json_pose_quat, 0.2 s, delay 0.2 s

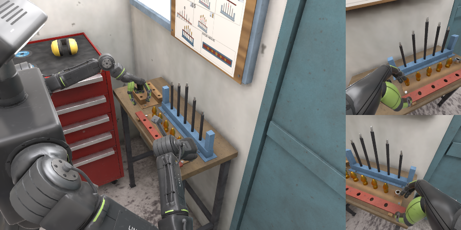R 461 5 82, 1 47 -88, 100 -1 1, 46, tips 15 16 124, 24 77 125, 6 77 125, -10 40 66, -21 39 59. L 467 347 103, -1 -42 -91, -100 3 -1, 46, tips 15 -16 124, 24 -77 126, 7 -77 126, -10 -41 65, -22 -39 59. Base. Camera 78 -614 818, 39 69 -61, 87 -49 1
{"right": {"position": [0.461, 0.005, 0.082], "rotation": [0.169, -0.689, -0.682, -0.175], "gripper": 0.046, "thumb": [0.015, 0.016, 0.124], "index": [0.024, 0.077, 0.125], "middle": [0.006, 0.077, 0.125], "ring": [-0.010, 0.040, 0.066], "little": [-0.021, 0.039, 0.059]}, "left": {"position": [0.467, 0.347, 0.103], "rotation": [0.152, 0.678, -0.703, 0.153], "gripper": 0.046, "thumb": [0.015, -0.016, 0.124], "index": [0.024, -0.077, 0.126], "middle": [0.007, -0.077, 0.126], "ring": [-0.010, -0.041, 0.065], "little": [-0.022, -0.039, 0.059]}, "base": [0.000, 0.000, 0.000]}

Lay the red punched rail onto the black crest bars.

{"right": {"position": [0.459, 0.008, 0.063], "rotation": [0.168, -0.690, -0.683, -0.174]}, "left": {"position": [0.459, 0.355, 0.062], "rotation": [0.164, 0.685, -0.690, 0.164], "ring": [-0.010, -0.041, 0.066], "little": [-0.021, -0.039, 0.059]}}
